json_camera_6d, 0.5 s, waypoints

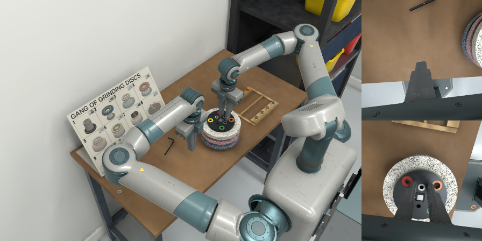R 191 -23 1587, 2 68 74, 72 50 -48, 23. L 42 105 1441, 2 68 73, 65 -57 51, 0. Base. Camera 1275, -2 -68 -73
{"right": {"position": [0.191, -0.023, 1.587], "rotation": [0.695, -0.537, 0.478, 0.719, 0.503, -0.481], "gripper": 0.023}, "left": {"position": [0.042, 0.105, 1.441], "rotation": [-0.763, -0.464, 0.450, 0.646, -0.568, 0.510], "gripper": 0.000}, "base": [0.000, 0.000, 0.000]}

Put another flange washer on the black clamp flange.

{"right": {"position": [0.190, -0.030, 1.579], "rotation": [0.696, -0.537, 0.477, 0.718, 0.504, -0.479], "gripper": 0.022}, "left": {"position": [0.042, 0.105, 1.441], "rotation": [-0.763, -0.464, 0.450, 0.646, -0.569, 0.509], "gripper": 0.000}, "base": [0.000, 0.000, 0.000]}
